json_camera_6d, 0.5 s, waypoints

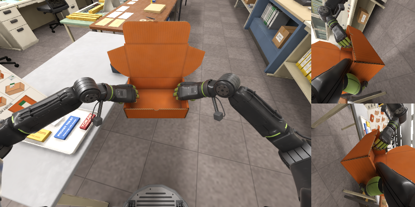R 131 -25 619, 1 10 100, -100 0 2, 3, tips 14 41 124, 17 59 124, 4 60 123, -12 60 121, -28 60 109. L -121 -14 611, -5 10 99, -100 6 -6, 3, tips 14 -37 123, 20 -54 124, 4 -56 123, -12 -58 120, -27 -63 109. Base. Head 0 50. Camera 1363, 0 -64 -77
{"right": {"position": [0.131, -0.025, 0.619], "rotation": [-0.006, 0.995, -0.098, -1.000, -0.004, 0.015], "gripper": 0.003, "thumb": [0.014, 0.041, 0.124], "index": [0.017, 0.059, 0.124], "middle": [0.004, 0.060, 0.123], "ring": [-0.012, 0.060, 0.121], "little": [-0.028, 0.060, 0.109]}, "left": {"position": [-0.121, -0.014, 0.611], "rotation": [0.066, 0.993, -0.093, -0.996, 0.060, -0.061], "gripper": 0.003, "thumb": [0.014, -0.037, 0.123], "index": [0.020, -0.054, 0.124], "middle": [0.004, -0.056, 0.123], "ring": [-0.012, -0.058, 0.120], "little": [-0.027, -0.063, 0.109]}, "base": [0.000, 0.000, 0.000], "head": [0.000, 0.874]}

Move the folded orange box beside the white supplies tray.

{"right": {"position": [0.133, -0.026, 0.621], "rotation": [-0.012, 0.995, -0.097, -1.000, -0.010, 0.013], "gripper": 0.000, "thumb": [0.017, 0.074, 0.106], "index": [0.020, 0.038, 0.114], "middle": [0.004, 0.054, 0.120], "ring": [-0.012, 0.054, 0.119], "little": [-0.028, 0.060, 0.109]}, "left": {"position": [-0.120, -0.015, 0.612], "rotation": [0.066, 0.993, -0.098, -0.996, 0.060, -0.064], "gripper": 0.000, "thumb": [0.019, -0.071, 0.106], "index": [0.020, -0.030, 0.111], "middle": [0.005, -0.048, 0.120], "ring": [-0.012, -0.055, 0.120], "little": [-0.027, -0.063, 0.109]}, "base": [0.080, -0.061, 0.208], "head": [0.002, 0.873]}
